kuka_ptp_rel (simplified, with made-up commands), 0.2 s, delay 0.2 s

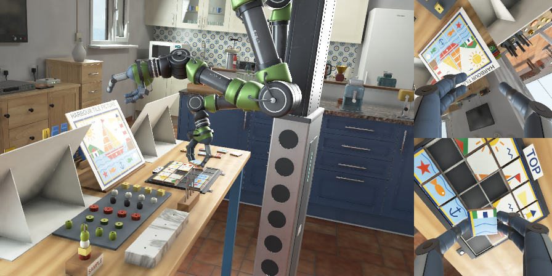R joints -21 -15 96 24 -106 37, 294 -93 65, 12 5 -99, 95 -28 10, 45, tips 0 -31 145, 12 31 147, -12 31 146. L joints -3 -35 141 -51 -46 -89, 432 263 366, 75 -3 -66, 39 82 42, 53, tips 0 36 145, 12 -35 147, -12 -34 146. Torso joints 813. Base. Camera -377 1320 588, 40 -88 -26, -90 -43 9

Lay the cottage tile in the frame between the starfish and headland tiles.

R: PTP_REL {A1 -6.95, A2 -0.51, A3 -0.77, A4 3.47, A5 17.48, A6 18.80}
R: GRIP(30.1)
L: PTP_REL {A1 -0.01, A2 0.06, A3 -0.04, A4 0.02, A5 -0.03, A6 -0.04}
L: GRIP(54.1)
